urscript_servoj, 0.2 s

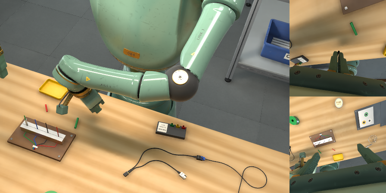R joints 99 48 -82 96 135 -123 91, 508 -260 276, 0 0 -100, 0 -100 0, 110. L joints 73 1 -90 82 123 -122 98, 357 -25 66, -29 18 -94, -45 -89 -3, 4. Torso joints 325. Camera 946 325 914, -62 -21 -75, -39 92 8
servoj([1.7346, 0.8335, -1.4295, 1.6762, 2.3586, -2.1530, 1.5943]) # right
rq_move(0) # right
servoj([1.2684, 0.0197, -1.5746, 1.4352, 2.1478, -2.1330, 1.7155]) # left
rq_move(245) # left
set_torso([0.325])

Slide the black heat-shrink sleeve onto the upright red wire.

servoj([1.7363, 0.8332, -1.4301, 1.6766, 2.3597, -2.1541, 1.5959]) # right
servoj([1.2986, 0.0848, -1.5402, 1.6440, 1.9597, -2.0693, 1.8307]) # left
rq_move(255) # left
